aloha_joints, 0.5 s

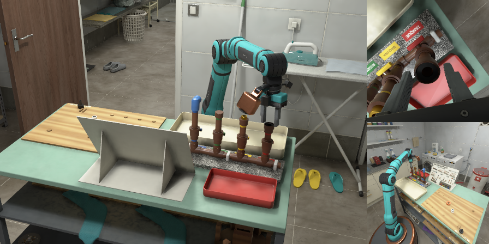R joints -60 16 66 2 94 57, 439 664 1089, 0 7 -100, -5 100 7, 48. Base. Camera 1664 1472 1811, -61 -65 -46, -73 68 2
[-1.044, 0.282, 1.155, 0.032, 1.638, 0.999, 0.44, 0.000, 0.000, 0.000]

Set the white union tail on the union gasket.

[-0.979, 0.189, 1.219, 0.037, 1.669, 0.936, 0.44, 0.000, 0.000, 0.000]
